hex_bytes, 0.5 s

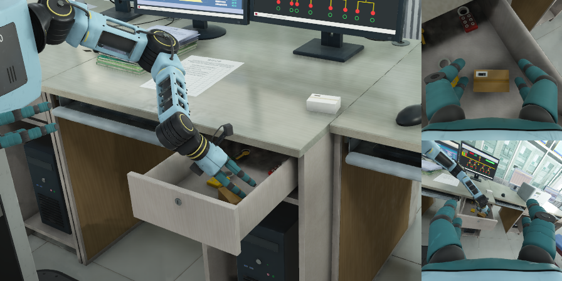R -351 442 969, 72 7 69, 67 -36 -65, 112, tips 19 -66 131, 19 66 131, -19 66 131, -19 -66 131. L 5 773 1275, 59 77 26, 41 -1 -91, 87, tips 19 51 131, 19 -52 131, -19 -52 131, -19 52 132. Camera 841, -3 46 89, 100 7 0

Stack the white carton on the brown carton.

800800800800800800000800800800800800800800800800800800800C6476F49760383BA3B3B88008037FF8007F27F98007FA7FB8007F6800
